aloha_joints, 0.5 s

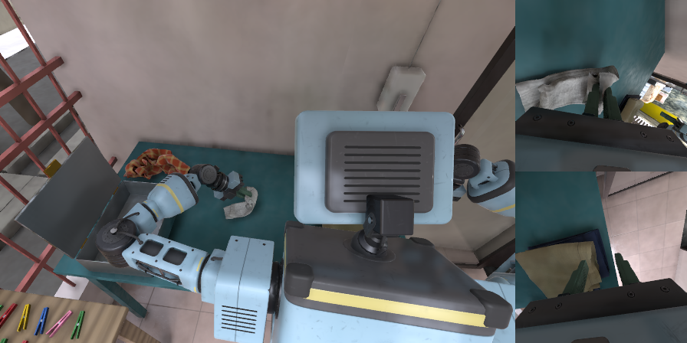R joints 131 58 -67 122 106 -110 67, 428 -264 903, 0 1 -100, 2 -100 -1, 49. L joints 103 86 -70 117 120 -55 38, 474 313 788, 23 -66 -71, 23 -67 70, 9. Torso joints 233. Base. Camera -107 202 1569, 67 8 -74, 14 -99 2
[1.792, 1.494, -1.222, 2.034, 2.091, -0.955, 0.664, 0.09, 2.291, 1.004, -1.170, 2.133, 1.857, -1.926, 1.174, 0.45, 0.233, 0.000, 0.000, 0.000]

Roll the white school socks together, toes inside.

[1.692, 1.648, -1.295, 2.075, 2.402, -0.668, 0.383, 0.05, 2.291, 1.003, -1.171, 2.133, 1.857, -1.927, 1.174, 0.45, 0.233, 0.000, 0.000, 0.000]
